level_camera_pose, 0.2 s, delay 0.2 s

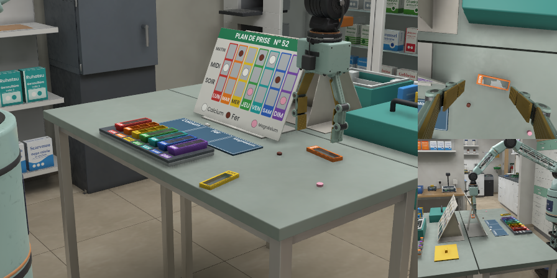R 289 476 1587, -2 100 0, 56 1 -83, 125. Base. Camera 546, 0 30 95, 100 1 0
R572619647498600500556501417125 B500500500

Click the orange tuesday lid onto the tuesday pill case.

R577621645500600500550500414125
